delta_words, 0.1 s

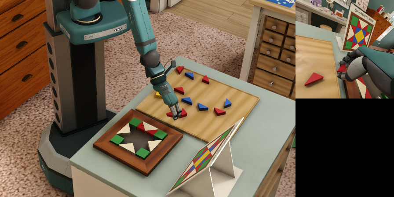R 150 1273 1416, 24 97 5, 34 -4 -94, 25, tips 15 26 125, 24 66 125, 6 67 125. Base. Camera 1352, 2 65 76, 100 -4 0

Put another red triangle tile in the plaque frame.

R left 53 near 44 tipaway 1 cw 11 tipright 3 close 4t500503499i500499500m500498499 B500500500
